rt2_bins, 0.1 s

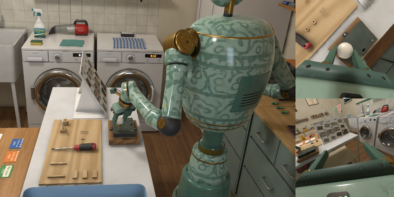R 332 -237 196, 80 58 -14, 58 -81 -1, 110. L 290 349 116, 40 -1 -92, 7 -100 4, 47. Base. Camera -981 1098 910, 74 -53 -41, -56 -83 6

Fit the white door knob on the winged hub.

0 128 128 128 128 128 128 0 128 128 125 128 128 128 162 128 128 128
